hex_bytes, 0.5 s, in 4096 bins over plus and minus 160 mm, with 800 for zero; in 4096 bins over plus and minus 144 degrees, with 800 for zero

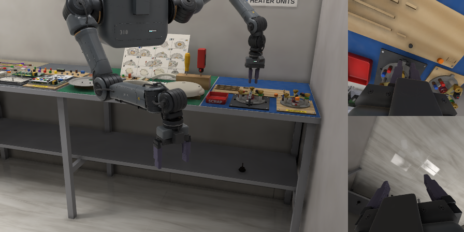R 4 534 1059, 0 100 0, -86 0 -50, 94. L 424 444 1822, 0 100 0, 100 0 -8, 21. Base. Camera 531, 1 34 94, 100 -2 0

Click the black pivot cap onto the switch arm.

8008008008008008000009DB85C8BF8028037C3C59800800800
